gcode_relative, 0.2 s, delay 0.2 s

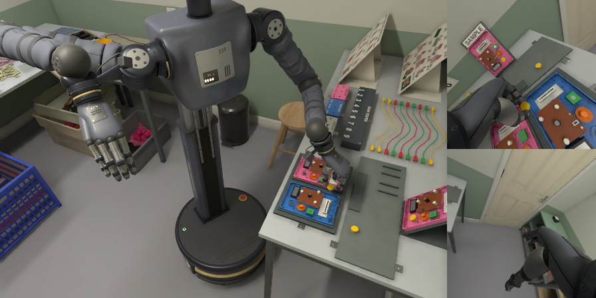R 330 -370 1266, 0 0 -100, 100 0 0, 96, tips 15 -12 123, 21 106 124, 4 106 125, -13 107 122, -28 104 102. L 454 238 877, -6 -5 -100, -90 -42 8, 8, tips 15 -31 125, 15 -64 126, 6 -44 70, -10 -41 62, -22 -39 56. Base. Camera 900 -399 1740, -65 33 -68, 51 86 -7

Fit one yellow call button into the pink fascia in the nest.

T2 G91 G1 X-45.6 Y1.7 Z-0.9 A-0.7 B1.5 C-2.1 S0.0
